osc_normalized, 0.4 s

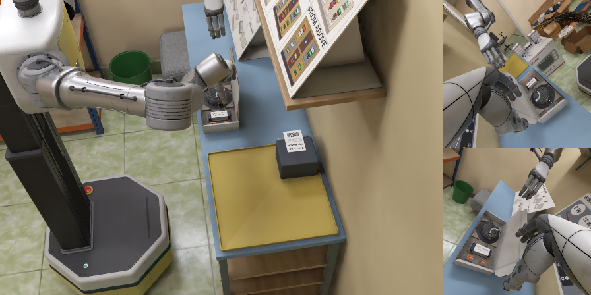R 570 -55 1016, 13 4 -99, 25 97 7, 87, tips 10 0 135, 25 106 136, 6 100 135, -11 100 131. L 585 250 1023, 10 -11 -99, 13 99 -10, 46, tips 14 -20 134, 25 -82 136, 6 -82 136, -11 -82 132. Base. Camera 455 -1254 2170, 5 64 -77, 99 -15 -6

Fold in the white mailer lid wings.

[0.075, 0.024, 0.006, -0.005, -0.043, 0.415, -0.40, 0.011, 0.042, -0.004, 0.000, -0.056, -0.004, 0.000, -0.026, 0.000, 0.000, -0.020, 0.000, 0.070, -0.087, -0.007, 0.019, -0.054, -0.311, 0.09, -0.002, 0.006, 0.000, 0.000, -0.006, 0.000, 0.000, -0.006, 0.000, 0.000, -0.007, 0.000, 0.000, 0.000, 0.000]
